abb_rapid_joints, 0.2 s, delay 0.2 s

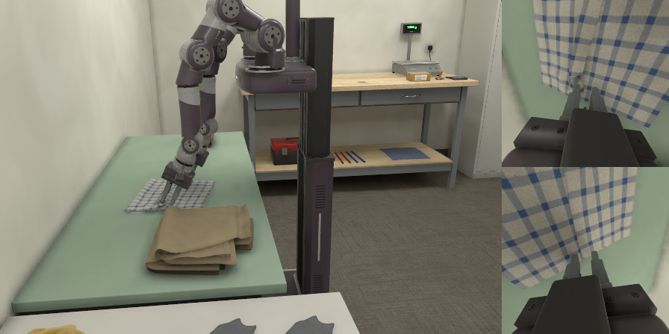R joints -52 73 41 63 -98 27 72, 363 32 181, 43 -19 -88, 87 -16 46, 24. L joints 22 58 73 50 147 27 90, 402 271 179, 43 -9 -90, -88 17 -44, 22. Torso joints 926. Base. Camera 198 1669 759, -5 -95 -32, -100 6 -2
T_ROB_R: MoveAbsJ [-51.9,73.3,40.6,62.9,-98.5,27.4,71.5], vmax, fine, tool0;
T_ROB_R: g_MoveTo 24.0;
T_ROB_L: MoveAbsJ [22.1,58.1,72.6,49.8,147.5,26.6,89.6], vmax, fine, tool0;
T_ROB_L: g_MoveTo 22.1;
Set_torso [925.7];
Set_base [0.0,0.0,0.0];

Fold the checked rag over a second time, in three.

T_ROB_R: MoveAbsJ [-50.7,67.4,43.4,66.8,-100.0,18.2,71.9], vmax, fine, tool0;
T_ROB_R: g_MoveTo 24.7;
T_ROB_L: MoveAbsJ [22.3,53.2,71.9,55.4,146.5,17.3,91.1], vmax, fine, tool0;
T_ROB_L: g_MoveTo 25.1;
